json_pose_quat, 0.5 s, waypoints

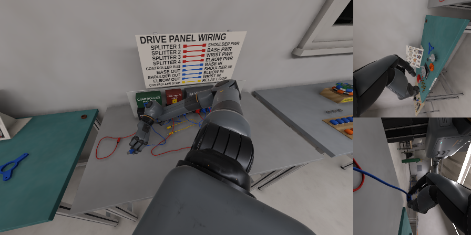R 410 -237 99, 40 65 -65, -68 68 27, 0, tips 13 35 123, 25 59 125, 6 45 63, -14 43 57. L 517 391 286, 66 41 -64, -64 75 -18, 15, tips 17 -24 123, 25 -69 125, 6 -44 75, -13 -40 66. Base. Head -62 44. Camera 89 -73 597, 34 -63 -70, -88 -47 0
{"right": {"position": [0.410, -0.237, 0.099], "rotation": [0.324, -0.293, 0.858, 0.269], "gripper": 0.000, "thumb": [0.013, 0.035, 0.123], "index": [0.025, 0.059, 0.125], "middle": [0.006, 0.045, 0.063], "ring": [-0.014, 0.043, 0.057]}, "left": {"position": [0.517, 0.391, 0.286], "rotation": [0.422, -0.351, 0.834, 0.066], "gripper": 0.015, "thumb": [0.017, -0.024, 0.123], "index": [0.025, -0.069, 0.125], "middle": [0.006, -0.044, 0.075], "ring": [-0.013, -0.040, 0.066]}, "base": [0.000, 0.000, 0.000], "head": [-1.076, 0.769]}

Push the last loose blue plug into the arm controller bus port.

{"right": {"position": [0.421, -0.286, 0.116], "rotation": [0.383, -0.041, 0.903, 0.188], "thumb": [0.020, 0.057, 0.115], "index": [0.023, 0.037, 0.115], "ring": [-0.013, 0.043, 0.057]}, "left": {"middle": [0.006, -0.043, 0.074], "ring": [-0.013, -0.041, 0.067]}}
